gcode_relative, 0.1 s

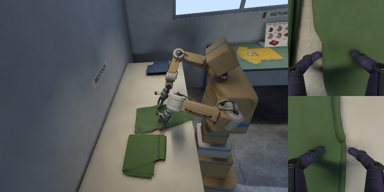R 474 -126 822, 40 12 -91, 18 -98 -6, 50, tips 0 -34 146, 0 33 146. L 439 99 822, 43 4 -90, 21 -98 6, 62, tips 0 40 146, 0 -39 146. Base. Camera 307 896 1790, 21 -75 -63, -98 -18 -11

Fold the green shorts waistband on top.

T1 G91 G1 X-0.1 Y0.2 Z-1.0
T2 G91 G1 X0.1 Y0.0 Z-1.2 A0.0 B0.0 C0.0 S62.4
